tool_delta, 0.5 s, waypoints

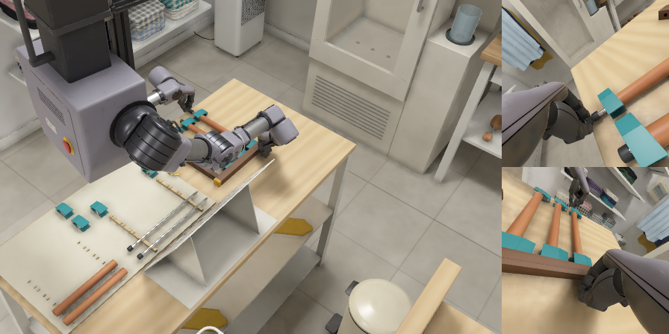R 125 1413 1402, 1 100 0, -37 0 93, 0, tips 13 40 124, 21 50 125, 5 49 125, -12 41 60, -27 39 55. L -174 1412 1630, 0 100 0, -62 0 -79, 0, tips 15 -41 124, 21 -51 125, 5 -49 125, -12 -41 60, -27 -38 55. Base. Camera 2231, 4 73 69, 100 -5 0

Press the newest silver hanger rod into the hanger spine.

R500500500500500500501t500503499i500498499m500499499r500500500l500500500 L510500501t500497499i500502499m500500499r500500500l500500499
